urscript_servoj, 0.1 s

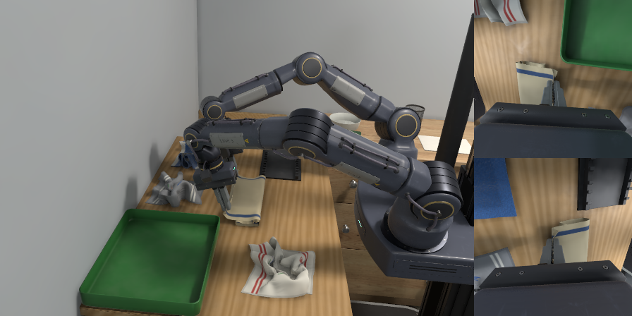R joints -12 63 1 52 -15 87 -69, 564 -83 40, -30 0 -95, -95 1 30, 2. L joints -1 64 24 55 -35 90 -63, 561 105 41, -31 0 -95, 95 -1 -31, 2. Torso joints 485. Base. Camera 418 1105 706, 10 -88 -46, -99 -13 2
servoj([-0.2179, 1.1081, 0.0193, 0.9143, -0.2697, 1.5121, -1.2080]) # right
rq_move(250) # right
servoj([-0.0123, 1.1123, 0.4226, 0.9525, -0.6067, 1.5770, -1.1000]) # left
rq_move(250) # left
set_torso([0.485])
set_base([0.000, 0.000, 0.0000])

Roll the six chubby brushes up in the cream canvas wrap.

servoj([-0.2240, 1.0821, 0.0170, 0.9535, -0.2777, 1.4695, -1.1996]) # right
rq_move(162) # right
rq_move(255) # left
set_base([0.000, 0.000, 0.0001])
